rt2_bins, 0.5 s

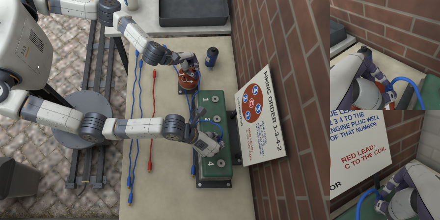R 843 -335 171, 53 36 -77, 58 -82 2, 1, tips 19 35 124, 16 56 125, 6 45 63, -10 43 56, -22 41 51. L 767 -36 161, 49 -40 -77, -64 -77 -1, 4, tips 20 -32 124, 16 -57 125, 6 -45 63, -10 -43 56, -22 -42 51. Base. Camera 666 -543 1031, -3 36 -93, 100 0 -3

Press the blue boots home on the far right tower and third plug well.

0 126 128 136 128 128 128 243 128 102 139 124 152 139 128 128 128 128 128 128 128 128 128 129 129 130 128 128 128 236 129 155 139 123 103 140 128 128 128 128 128 128 128 128 128 128 128 128
